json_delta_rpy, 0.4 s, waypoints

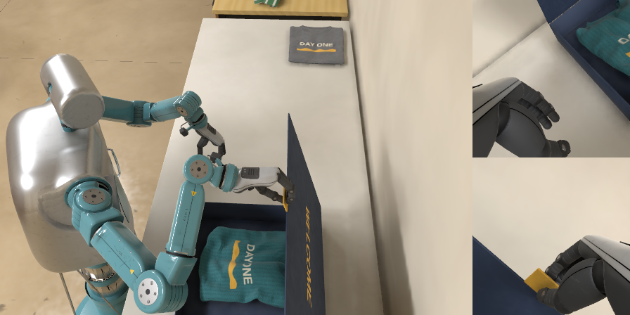R 493 -444 516, 52 -26 -81, 73 -36 58, 1, tips 15 38 124, 21 55 124, 4 54 125. L 454 70 187, -28 0 -96, -90 36 26, 28, tips 15 -25 124, 21 -68 125, 4 -69 125. Base. Camera 130 -1137 1434, 24 67 -71, 93 -36 -3

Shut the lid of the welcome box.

{"right": {"position": {"x": -28.9, "y": 14.8, "z": -11.3}, "rotation": {"roll": 0.2, "pitch": 0.1, "yaw": 0.0}, "grip": 0.00, "thumb": {"thumb_x": 0.9, "thumb_y": 8.2, "thumb_z": -2.6}, "index": {"index_x": -1.0, "index_y": -2.0, "index_z": 0.0}, "middle": {"middle_x": 0.3, "middle_y": -4.3, "middle_z": -1.9}}, "left": {"position": {"x": 0.1, "y": 0.0, "z": -0.3}, "thumb": {"thumb_x": -0.1, "thumb_y": 0.1, "thumb_z": 0.0}, "index": {"index_x": 0.0, "index_y": 0.1, "index_z": 0.0}, "middle": {"middle_x": -0.6, "middle_y": -0.9, "middle_z": 0.0}}, "base": {"forward": -0.1, "left": -0.2, "turn_left": 0.0}}
